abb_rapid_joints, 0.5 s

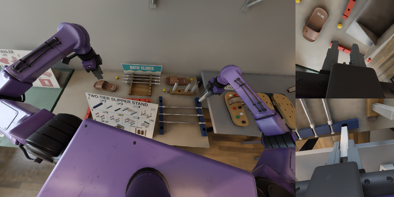R joints 57 48 118 89 -74 -113 -33, 547 -272 161, 0 1 -100, 96 27 0, 15. L joints 159 94 34 125 -40 -128 19, 380 380 322, 0 0 -100, -87 -50 0, 26. Torso joints 833. Base. Head 17 63. Camera 111 18 749, 43 13 -89, 30 -96 0
T_ROB_R: MoveAbsJ [57.5,47.8,118.4,88.8,-73.7,-113.1,-33.0], vmax, fine, tool0;
T_ROB_R: g_MoveTo 15.3;
T_ROB_L: MoveAbsJ [158.9,93.8,33.8,124.9,-39.6,-128.3,19.3], vmax, fine, tool0;
T_ROB_L: g_MoveTo 25.8;
Set_torso [833.2];
Set_base [0.0,0.0,0.0];
Set_head [17.2,63.0];

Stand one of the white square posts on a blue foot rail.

T_ROB_R: MoveAbsJ [56.0,47.2,117.8,87.5,-76.6,-110.1,-35.1], vmax, fine, tool0;
T_ROB_R: g_MoveTo 0.0;
Set_head [17.0,63.0];
